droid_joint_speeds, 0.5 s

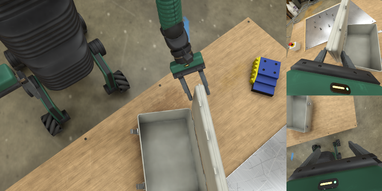R joints -5 36 -2 124 4 20 -1, 412 -179 519, 0 0 -100, 0 -100 0, 110. L joints 16 90 -5 80 -24 -38 -21, 621 336 308, 71 0 -70, -38 -84 -38, 54. Torso joints 478. Base. Camera 814 -32 1163, -33 22 -92, 57 82 -1

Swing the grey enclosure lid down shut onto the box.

[0.00, 0.00, 0.00, 0.00, 0.00, 0.00, 0.00, 0.00, -0.37, 0.08, -0.19, 0.17, 0.19, -0.28, -0.50, 0.35, 0.000, 0.000, 0.000, 0.000]
